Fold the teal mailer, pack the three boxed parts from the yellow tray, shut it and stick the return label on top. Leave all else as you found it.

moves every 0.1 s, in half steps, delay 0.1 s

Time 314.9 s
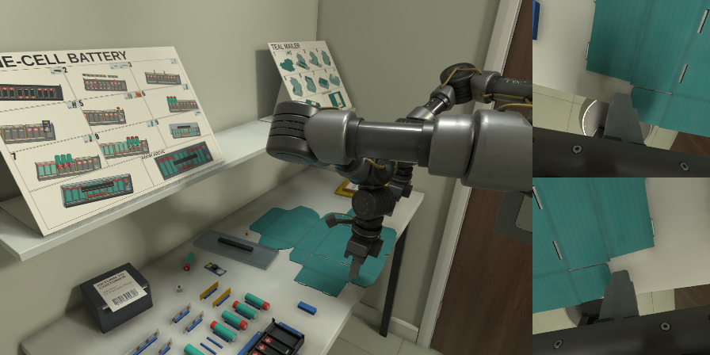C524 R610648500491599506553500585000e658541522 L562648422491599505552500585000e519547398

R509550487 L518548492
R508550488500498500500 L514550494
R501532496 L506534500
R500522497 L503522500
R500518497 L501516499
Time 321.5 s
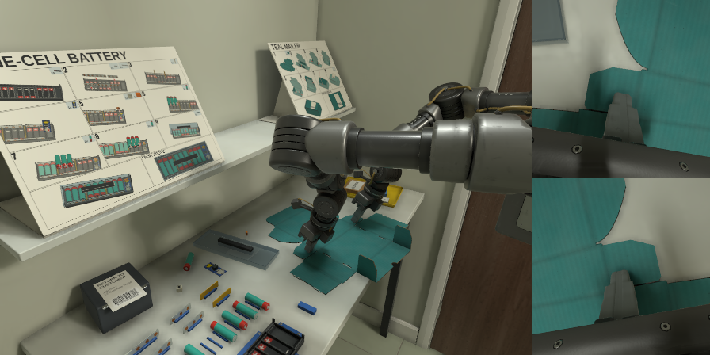C524 R582656503469593519572511568000e648555515 L538656461483593532573490568000e520554399

hold
hold
R495484512500496500500 L493484507500496500500
R482462529504494501500 L477460514503494503500e499468501
R467454561513496506500 L443454527508494512500e499462501
R459468584522500509500 L417468536510496522500e499480501
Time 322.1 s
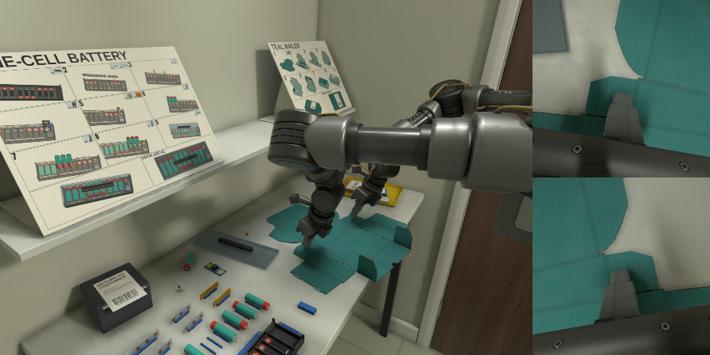C524 R580652508468593520571510570000e649553516 L535651464481593532571491569000e520551399

R455478602529502513500 L399480541513498528500e500496500
R453486603529502513500 L396486541513498528500
R461488589525500511500 L411488536513498525500
R474490565519500509500 L438490528508500518500
R489494536 L468494515503500511500
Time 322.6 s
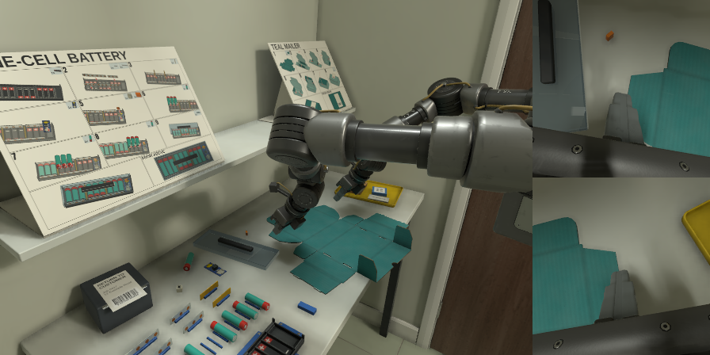C524 R570647531460583539571501571000e647551515 L512647473461583541571498570000e520549399

R496498513504500504500
L500500500501500501500
hold
hold
hold
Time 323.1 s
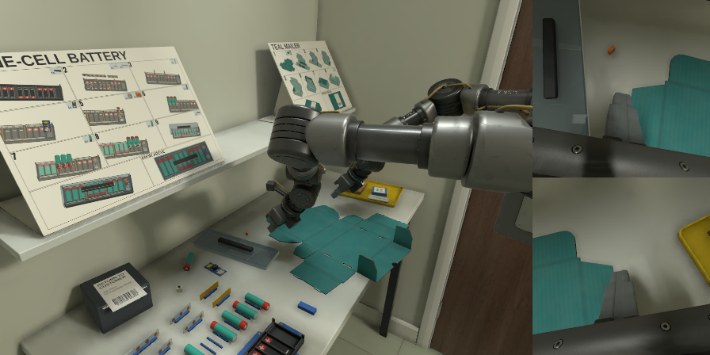C524 R569646534458581541571500571000e647552515 L509646474459581542571500570000e520549399

R500522497500502500500 L506524505e503530500
R497544495 L510544509500502500500e509548505
R497550495 L509550508e509546505
R496536499 L503534505
R499522499e501526496 L503524503
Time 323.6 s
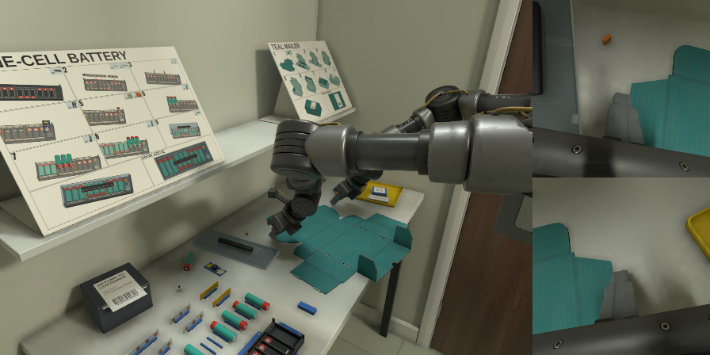C524 R568654533459581542571500570000e645557513 L510654476459581542572500570000e521556400

R497514495e503524497 L506514503
R495508493 L507508504
R494504492 L509504508
R492500491 L509500508
R491496492 L509494508
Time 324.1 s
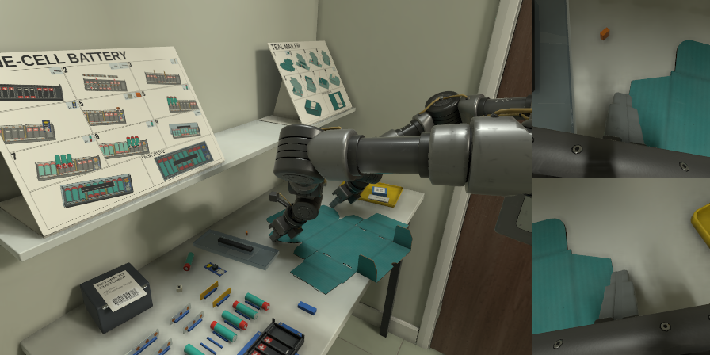C524 R568656532459581543571499570000e645561512 L511656476458581542571501570000e522559401

R490486491 L510486509
R489476488 L512476511
R488470484 L515470513
R486468482 L518468516
R482470481492498506500 L520470520507502493500
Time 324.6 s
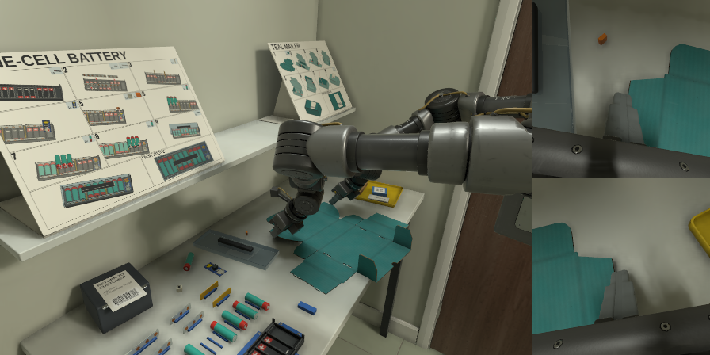C524 R567652532460581543572499570000e645559512 L512652477458581541571501570000e522557402

R479474476488498511500 L523472523511502488500
R474480472485498514500 L525480526513502485500
R471488469484498515500 L530486530515502484500
R467500465482498514500 L534498534516502482500
R465510464484498512500 L533510535513502482500
